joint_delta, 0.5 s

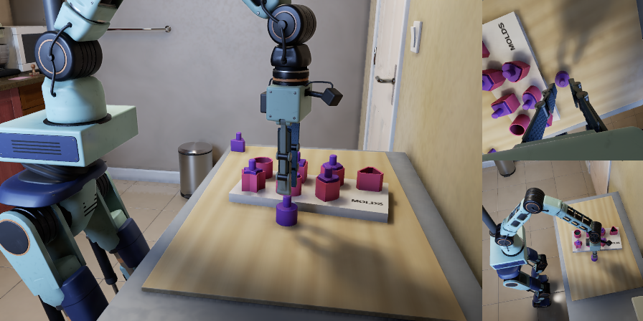R joints 6 35 -9 98 7 47 -8, 531 -118 958, 0 -1 -100, -18 -98 1, 32. Torso joints 399. Base. Camera 592 -857 1251, -19 93 -33, 98 20 -1

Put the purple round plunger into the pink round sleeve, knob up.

R504530505500506475499500 B500500500
